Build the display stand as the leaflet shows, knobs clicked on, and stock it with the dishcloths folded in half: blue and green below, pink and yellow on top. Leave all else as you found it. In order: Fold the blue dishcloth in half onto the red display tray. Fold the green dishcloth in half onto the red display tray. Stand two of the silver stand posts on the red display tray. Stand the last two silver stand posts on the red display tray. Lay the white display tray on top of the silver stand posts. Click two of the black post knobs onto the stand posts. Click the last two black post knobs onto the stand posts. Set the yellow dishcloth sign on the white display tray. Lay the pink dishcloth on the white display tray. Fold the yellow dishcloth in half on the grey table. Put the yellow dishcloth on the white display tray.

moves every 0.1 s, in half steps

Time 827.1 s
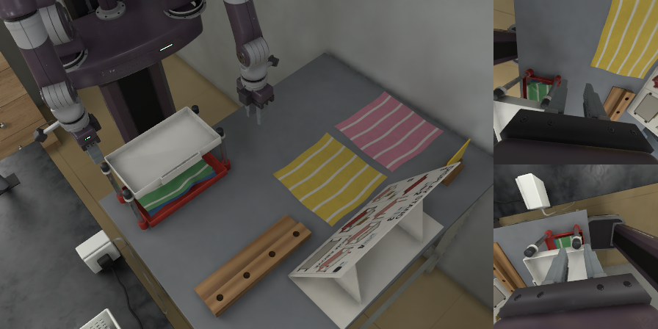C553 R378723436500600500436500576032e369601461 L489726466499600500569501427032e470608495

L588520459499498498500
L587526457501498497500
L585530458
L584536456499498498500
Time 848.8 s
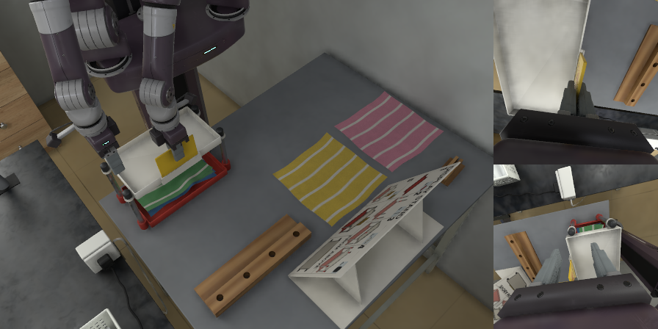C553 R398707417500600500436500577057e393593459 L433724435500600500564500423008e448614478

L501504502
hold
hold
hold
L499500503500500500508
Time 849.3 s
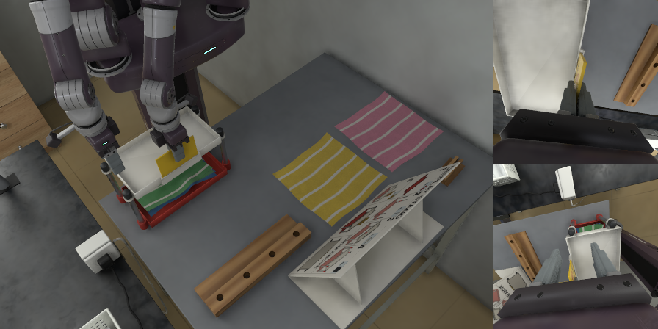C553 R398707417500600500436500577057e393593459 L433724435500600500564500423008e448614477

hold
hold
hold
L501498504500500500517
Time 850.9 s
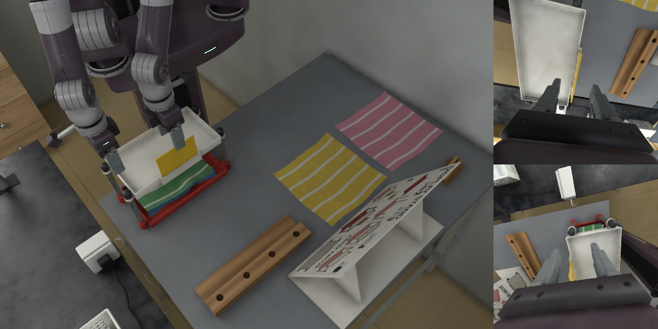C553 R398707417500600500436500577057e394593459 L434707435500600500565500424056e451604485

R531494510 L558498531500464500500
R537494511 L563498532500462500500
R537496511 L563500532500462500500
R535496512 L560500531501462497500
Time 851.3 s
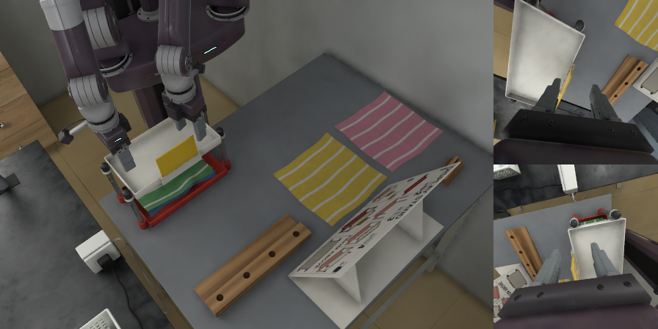C553 R406707418500600500436500577057e396593460 L447707441499600500584500445056e458600488

R535496512 L558498531501462497500
R535496512 L558498531500462500500
R538498513 L558498531500460500500
R539498514 L558500531502460499500
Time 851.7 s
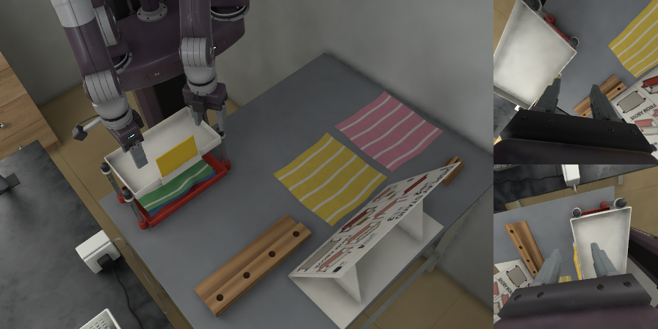C553 R413706420500600500436500577057e400593461 L459707447500600499596500471056e464596491

R539496514 L557500529502462499500
R537496515 L554498528500462500500
R537498515 L553498527499462498500
R537498515 L552500530501462497500
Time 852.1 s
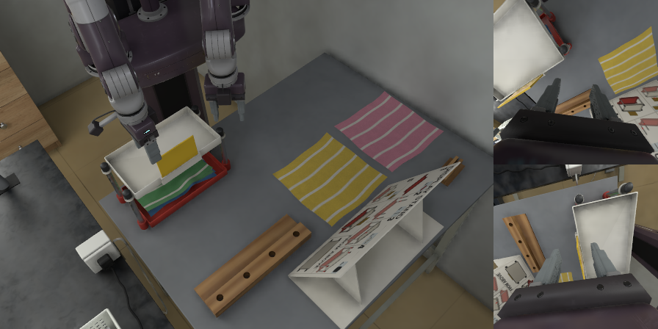C553 R422706423500600500436500577057e403593462 L471707452500600499600500499056e470594495

R537498515 L551502528502462499500
R539498517 L550500526502462499500
R540498516 L548500527500462500500
R540498519502498499500 L547500526500462500500
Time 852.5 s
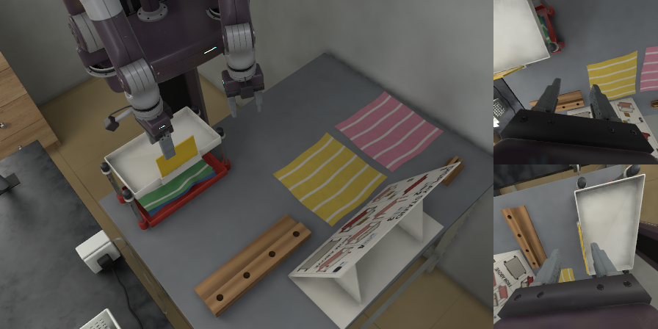C553 R430706426499600499436500577057e407593463 L482708458499600500596501527056e476593497

R540498519 L545500527502462499500
R540496519 L544500528501462497500
R540496519 L543500526501462497500
R539498522 L541500525500460500500
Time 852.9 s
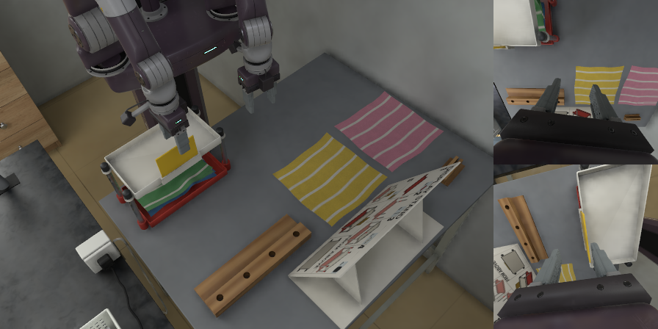C553 R439706429499600500435500576057e410594464 L491708463500600500585500553056e481593500

R541500520 L539502524500460500500
R541502520 L539504524502462499500
R541504520 L539504524502462499500
R542506522 L539508524499462498500
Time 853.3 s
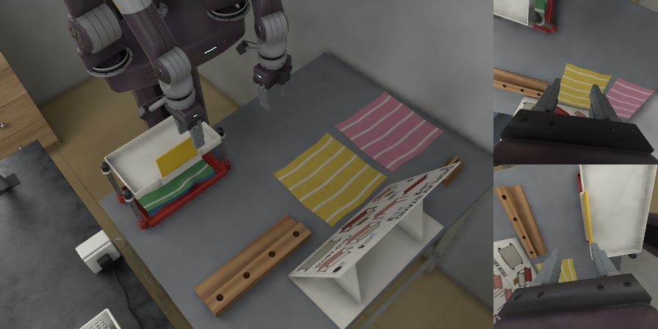C553 R448707433499600500435500576057e415595465 L500709468499600500566500575056e486593501

R543510524 L536512524499462498500
R543514524 L534514525502462499500
R543516524 L535516522502462499500
R543520524 L535520522499462498500
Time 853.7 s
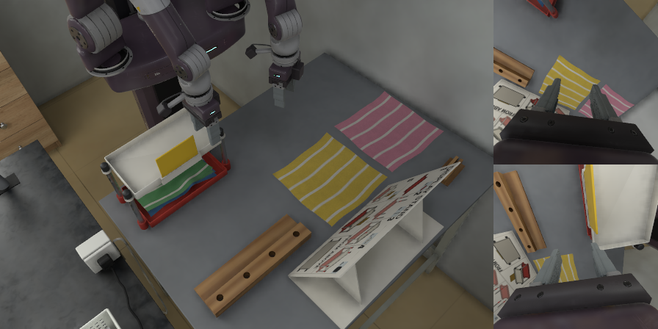C553 R457710438499600500435500576057e422598465 L508712472499600500542500591056e491594502

R545524523 L535522522499462498500
R546526524 L533524523502462499500
R546528524 L532526522502462499500
R546530524 L529528521500462500500
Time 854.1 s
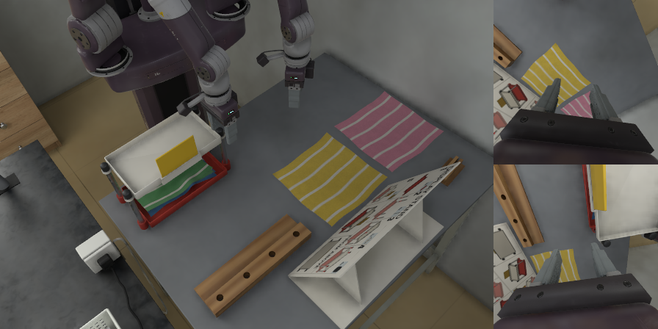C553 R467715443499600500435500576057e430603465 L515718477499600500515500599056e498598501

R547532526 L531528520499462498500
R548534527 L531530520501462497500
R548536527 L528534519502462499500
R548538527 L525534519500462500500
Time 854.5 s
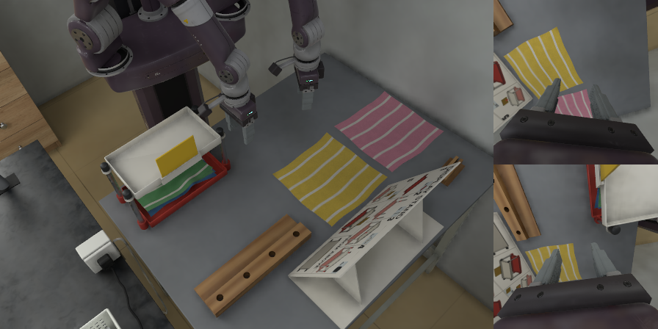C553 R478723448499600500435500576057e439610467 L522725481499600500487499599056e505603500

R548538527 L525534519499462498500
R548540527 L525536519501462497500
R549542529 L524538517501462497500
R549542529 L524538517500460500500
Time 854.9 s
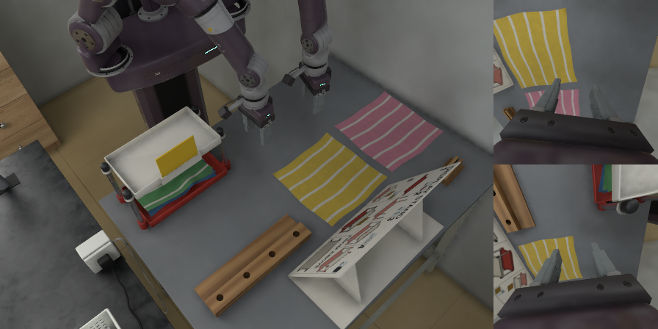C553 R488732454499600500435500576057e448619469 L528733484500600500459500591056e512610500

R550542531 L523538516499460498500
R550544531 L521538517499462498500
R539534524 L515530514500472500500
R518516512 L505512507500486500500
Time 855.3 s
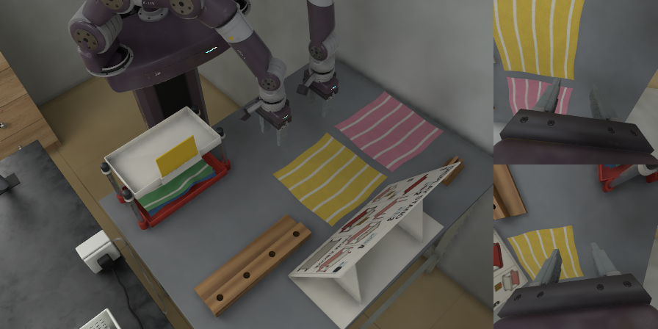C553 R499741460499600500435500576057e455629472 L533741487499600500437499577056e518617500

hold
L494496499501500497500
hold
hold
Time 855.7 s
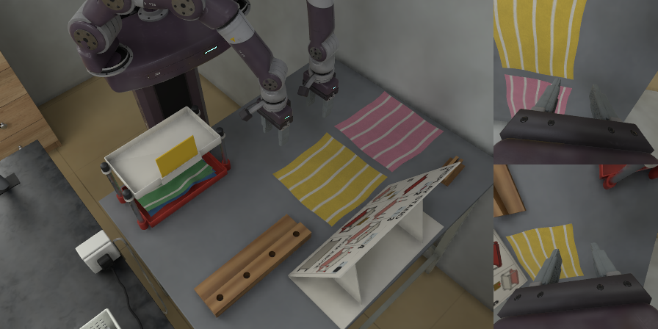C553 R499742460500600500435500576057e456630472 L533741487500600500435500576056e518617500

hold
hold
hold
R493498497 L494498499
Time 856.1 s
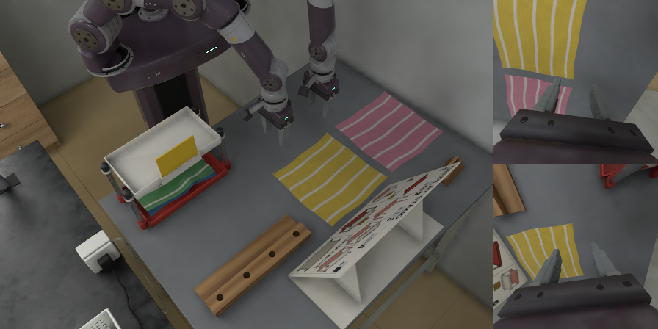C553 R500742460500600500435500576057e456630472 L533741487500600500435500576056e518617500

hold
hold
hold
hold
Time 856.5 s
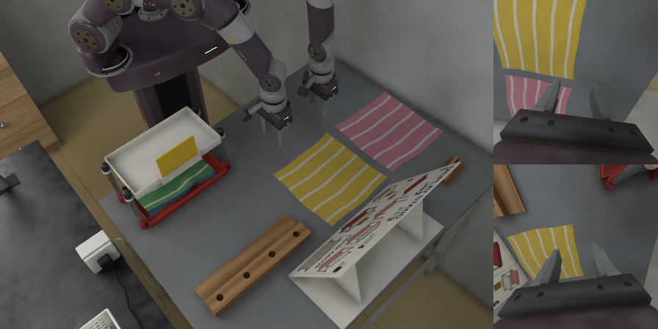C553 R499742460500600500435500576057e455630472 L533741487500600500435500576056e518617500

B502506500
B505516500
B509528500
B513538500
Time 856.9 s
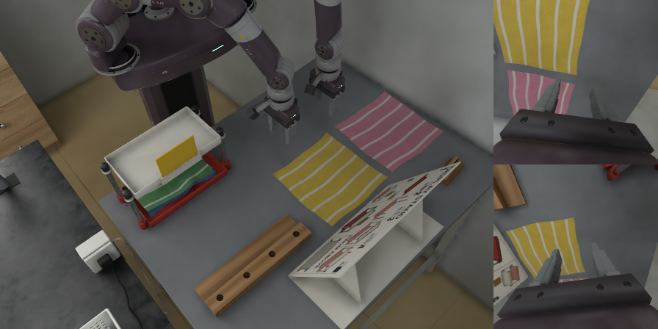C553 R506741462500600500435500576057e462630473 L540741489501600500435500576056e524617501

B517547500
L504500502 B519554500
B520560500
B521563501
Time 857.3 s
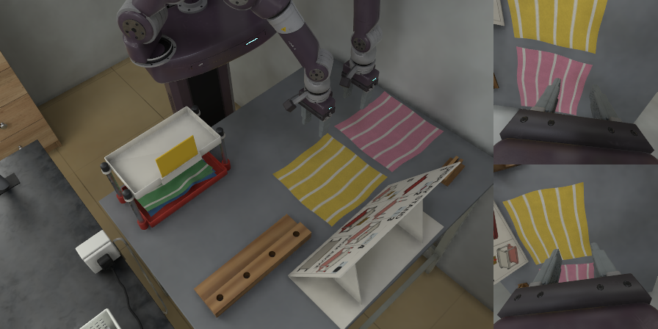C553 R531742468500600500435500576057e484630479 L565741495500600500435500576056e547617507

B522563501
B521560500
R497498499 B520556500
B517551500
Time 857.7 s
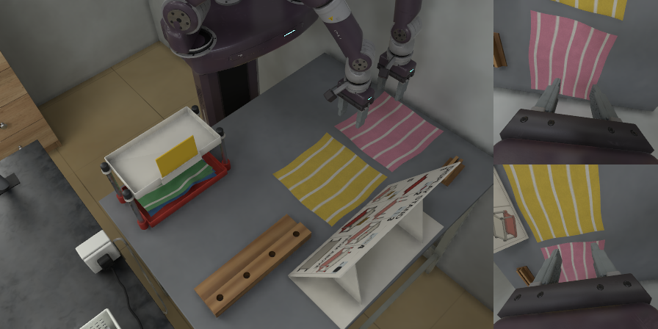C553 R558742474500600500435500576057e511630486 L591742502500600500435500576056e573617513

B514542500
B511532500
B508521501
B503510500
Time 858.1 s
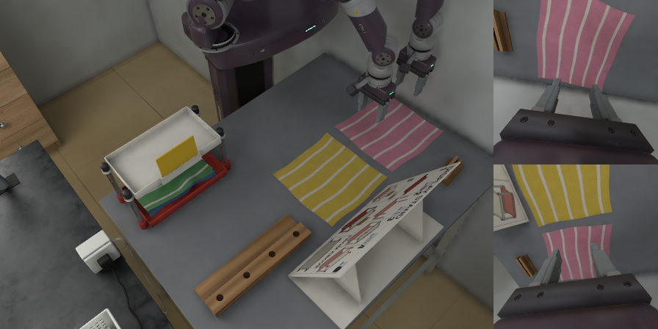C553 R570742478500600500435500576057e525629489 L604742505500600500435500576056e588617517

hold
hold
hold
hold
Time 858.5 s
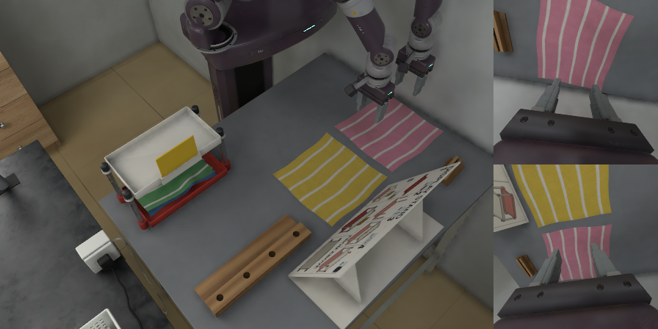C553 R569741478500600500435500576057e526629490 L603741505500600500435500576056e588617517

hold
hold
hold
hold
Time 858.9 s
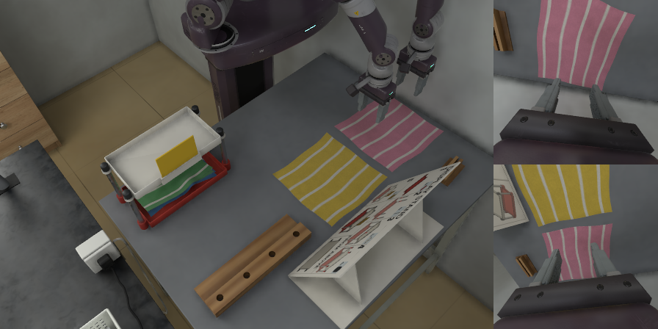C553 R570742478500600500435500576057e526630490 L603741505500600500435500576056e589617517

R503538505 L504536502
R513576508500502500500 L513574505500502500500
R516592509 L518588505
R515586507 L515580504
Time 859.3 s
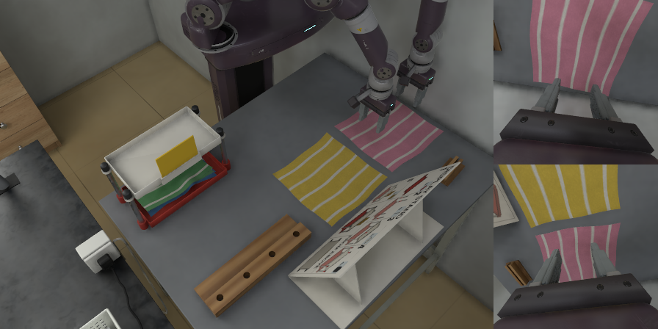C553 R573757479499600500436499577057e530641490 L607756505499600500436499577056e594629515

R508576509501502497500 L509570506499502498500
R506566508 L506562505
R503556505499502498500 L505554504499502498500
R502550503499502498500 L504546502499502498500
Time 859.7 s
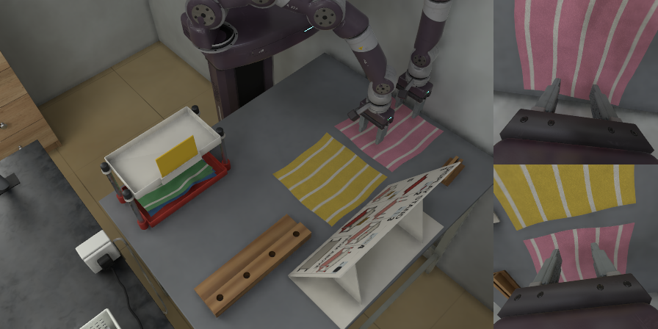C553 R574770480499600500437500578057e533655490 L608769506500600500437500578056e598642514

R501540502 L501538502
R498534501 L498532501
R497528499 L497526499
R497524499 L496524501
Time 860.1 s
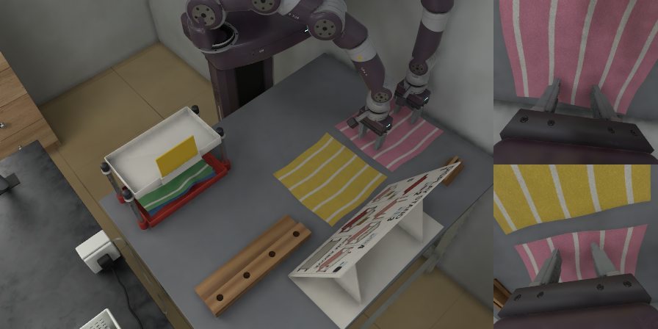C553 R574778480500600500437500578057e533663490 L609776506500600500437500578056e599650514

R498518501 L497518499
R498512501 L498510501
L498504501
hold
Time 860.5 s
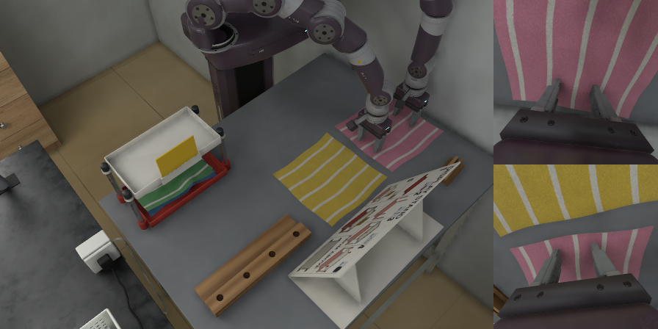C553 R574780480500600500437500578057e533666490 L609779506500600500437500578056e600653513

R498498501
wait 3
R497500499 L498500501
R497502499 L498502501
hold
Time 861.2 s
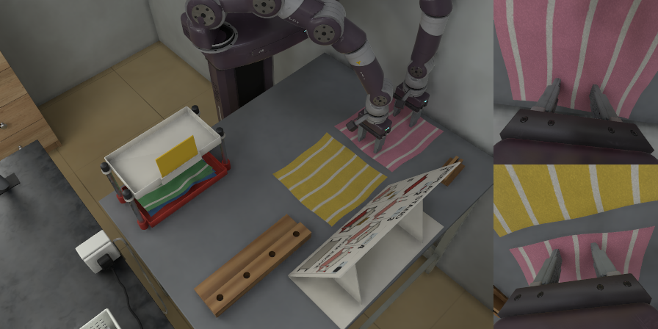C553 R574781480500600500437500578057e533666490 L609779506500600500437500578056e600653513

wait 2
R498500501
R498502501500500500490 L497502499500500500490
R498502501500500500490
R498502501500500500490 L498502501500500500497
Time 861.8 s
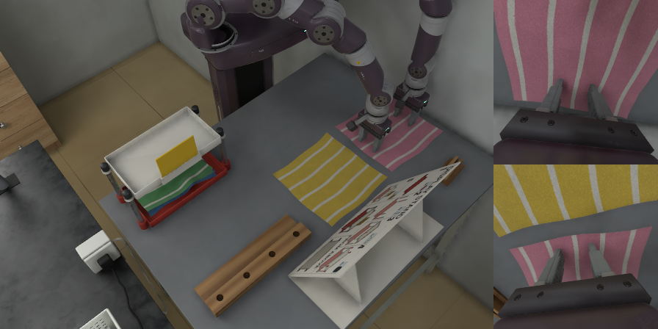C553 R574781481500600500437500578047e533667490 L609779506500600500437500578047e600653513

hold
R497502499500500500497
hold
hold
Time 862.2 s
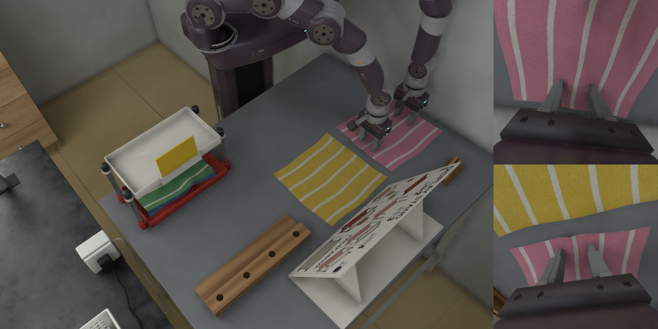C553 R574781480500600500437500578043e533667490 L609779506500600500437500578045e600653513

hold
R497502499499500498490 L498502501500500500490
hold
hold
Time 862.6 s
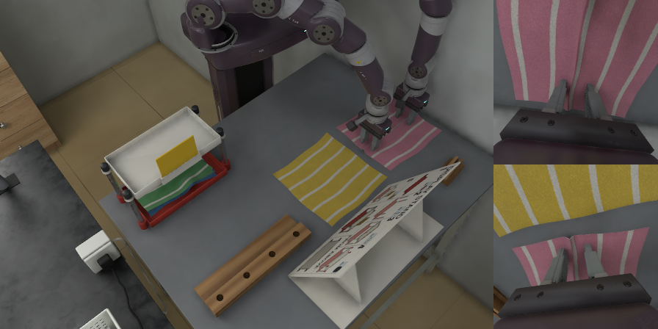C553 R574781480500600500437500578034e533667490 L609779506500600500437500578036e600653513

L498502501500500500497
hold
hold
hold
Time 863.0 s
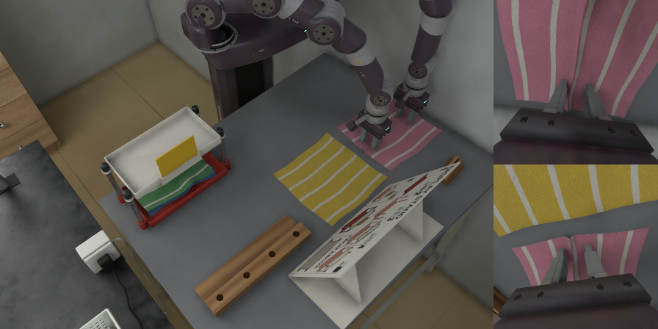C553 R574781480500600500437500578034e533667490 L609779506500600500437500578034e600653513

R498502501500500500490 L498502501500500500490
R498502501500500500490
R497502499500500500497 L497502499500500500497
hold
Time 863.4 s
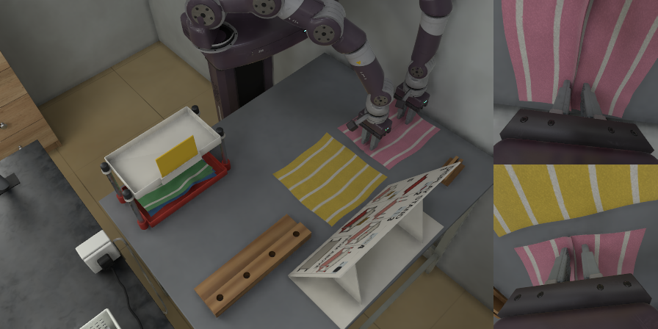C553 R574781480500600500437500578023e533667490 L609779506500600500437500578023e600653514

hold
hold
R497502499501500497490 L497502502500500500490
R497502499501500497490
